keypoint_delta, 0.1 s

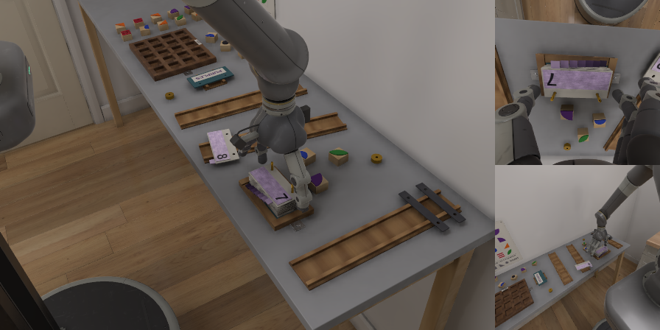R 23 669 726, 0 100 3, -47 -2 88, 136, tips 0 -82 176, 30 111 167, 0 77 178, -30 112 167. Camera 723, -4 66 75, 100 7 0

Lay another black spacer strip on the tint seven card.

R500500500498500504502500496t500501500i500512491m500501500r500513489
